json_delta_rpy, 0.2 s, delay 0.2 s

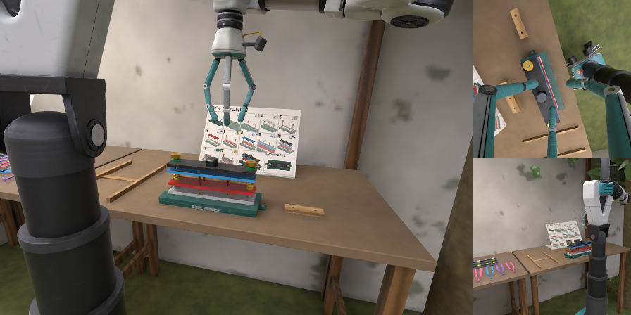R 265 -255 273, 0 0 -100, -49 87 0, 60, tips 0 -36 199, 32 18 199, -31 18 200. Base. Camera -338 -275 351, 96 -1 -29, 0 -100 4

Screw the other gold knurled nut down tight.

{"done": true}
